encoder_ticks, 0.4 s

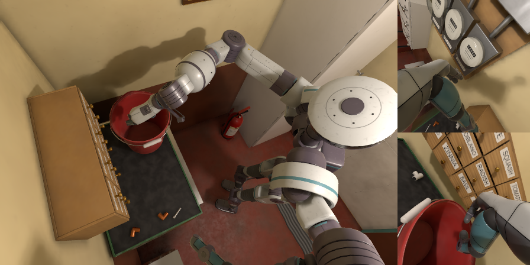R joints 105 20 -81 97 -123 75 -160, 740 118 319, 37 -28 -89, 63 78 1, 11, tips 24 36 134, 26 79 135, 9 54 88. L joints 55 126 3 113 98 -93 144, 365 574 738, 87 -5 -50, 20 -88 43, 119, tips 21 14 152, 30 -130 154, 6 -130 154. Torso joints 553. Camera 437 516 1202, 3 -44 -90, -93 -33 13
3245,2272,1121,3154,648,2904,223,11,24,36,134,26,79,135,9,54,88,2678,3479,2083,3331,3168,985,3687,119,21,14,152,30,-130,154,6,-130,154,553

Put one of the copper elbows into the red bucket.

3235,2209,1099,3198,611,2916,288,25,24,26,134,25,89,135,9,54,93,2679,3478,2082,3330,3168,985,3687,119,21,13,152,30,-130,154,6,-130,154,553
